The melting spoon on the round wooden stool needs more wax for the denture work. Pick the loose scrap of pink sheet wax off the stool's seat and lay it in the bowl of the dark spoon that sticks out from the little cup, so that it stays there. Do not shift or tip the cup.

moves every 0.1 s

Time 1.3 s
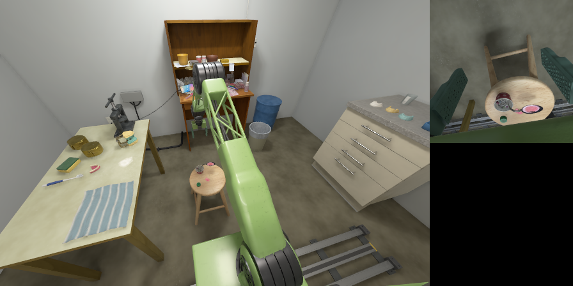C542 R465692495500600500597500526104e492547418

hold
R503501493500498500500
R507503481500494500500
R512505469500492500500
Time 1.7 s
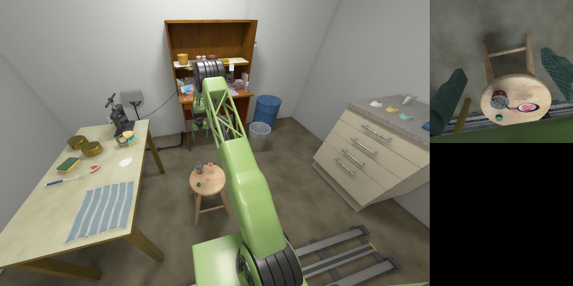C541 R467693490500600500595500531104e492545417

R516507460500491500500
R518508455500490500500
R518508453500489500500
R518508453499489500500
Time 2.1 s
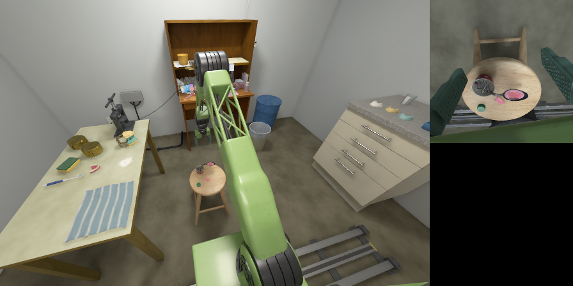C541 R475696470500600501589500545104e495536412

R518508453499490500500
R518508454500490500500
R518508454500490500500
R518508454499490499500
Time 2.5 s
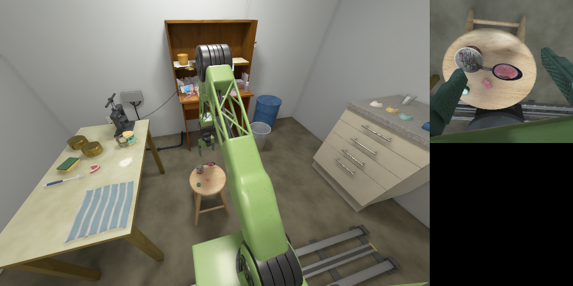C542 R483700450500600501581500558104e497530408

R518508454499489499500
R518508453499489500500
R518508454499490500500
R515507460500491500500
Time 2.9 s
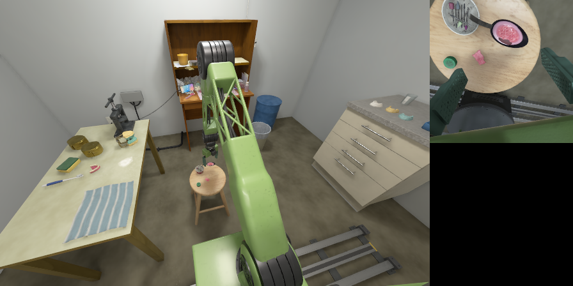C541 R491703431500600500571500570104e499527407

R511505471500492500500
R507503483499494500500
hold
hold
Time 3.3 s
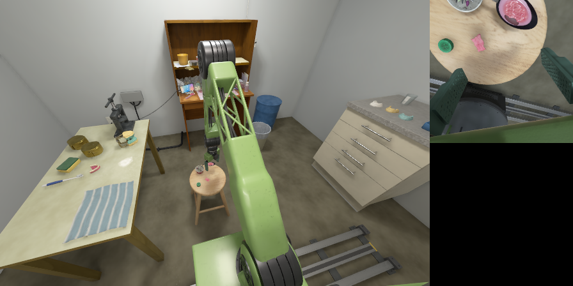C542 R494704425500600500566500575104e499527407

R499501499500500500460
R495509494500499500460
R489518489500499500460
R484529485500498500500
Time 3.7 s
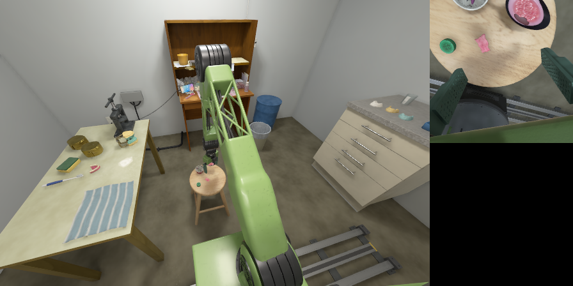C542 R490710421500600500565500576103e496530408

R482535483500498500500
R484541485500498500460
R487542488500498500460
R493535493500498500469
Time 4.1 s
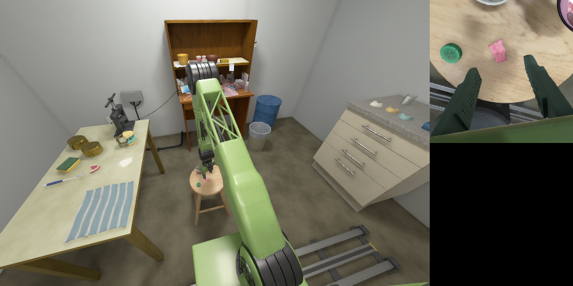C542 R484727415500600500562500578051e485546415

R497524497
R499511500
R500504500
R500500500500499500500
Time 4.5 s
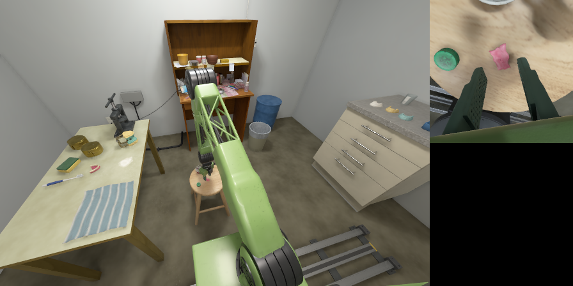C541 R484732415500600500562500579042e483553418

hold
hold
R500508500
R499516501
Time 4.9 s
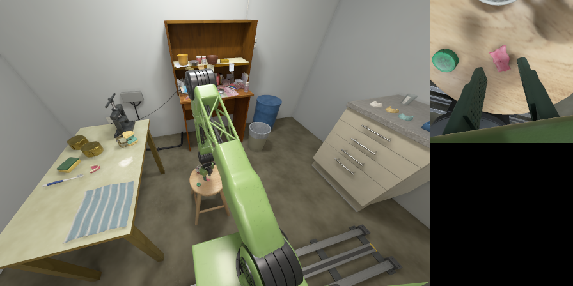C541 R484734415500600500561500579042e482554418

R499519501
R499515501
R500512501
R500508501500500500490
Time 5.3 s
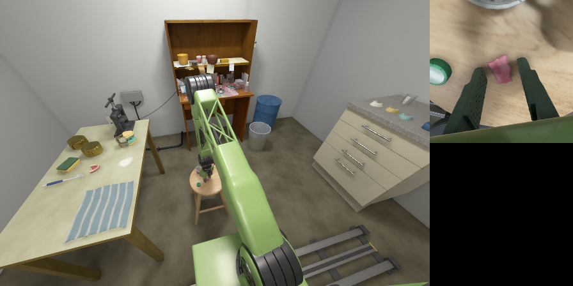C541 R484740416500600500561500579042e481561421

R500505500
hold
R500503500500500500486
R500503500
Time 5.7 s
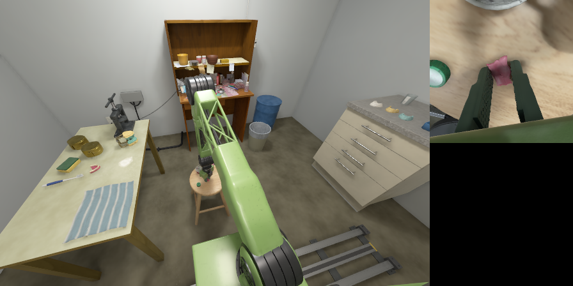C541 R484741416500600500561500579022e481562422

R500503500
hold
hold
R500502500500500500496
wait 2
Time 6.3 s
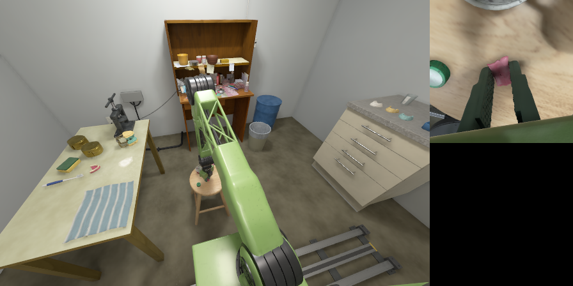C541 R484741416500600500561500579022e481562422

R500495500500495500500
R500485500500491500500
R500470501500487500500
R501460503500484500500
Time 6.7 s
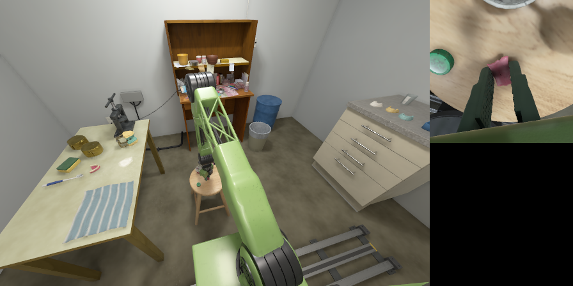C542 R484734416500600500551500586022e482555419

R502456506500483500500
R503458511500483500500
R507467521499483500500
R510478532500483500500
